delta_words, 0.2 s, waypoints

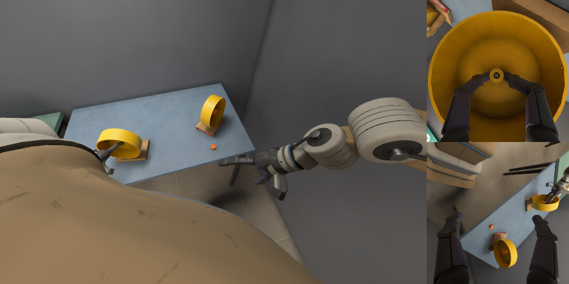R 87 422 157, -54 84 10, -81 -55 20, 126, tips 0 -74 146, 0 74 147. L -454 591 372, 25 41 88, -80 59 -4, 16, tips 0 15 145, 0 -18 146. Base. Camera 721, 0 84 54, 100 0 0

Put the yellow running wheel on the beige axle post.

R near 1 tipaway 0i500500500 L left 1 away 13 tipaway 0 close 14t500475487i500539477 B500500500
